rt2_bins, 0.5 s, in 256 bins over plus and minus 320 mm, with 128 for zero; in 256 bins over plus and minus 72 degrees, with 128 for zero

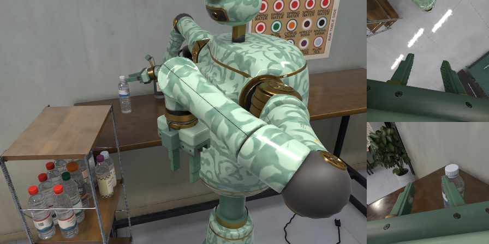R 285 -764 1283, 88 -41 -23, -42 -91 1, 50. L 252 289 1429, -1 1 -100, -47 88 1, 50. Base. Camera 379 815 1839, -21 -86 -47, -97 25 -3

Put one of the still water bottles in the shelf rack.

0 124 111 131 129 129 121 138 128 128 128 128 128 128 139 128 128 128
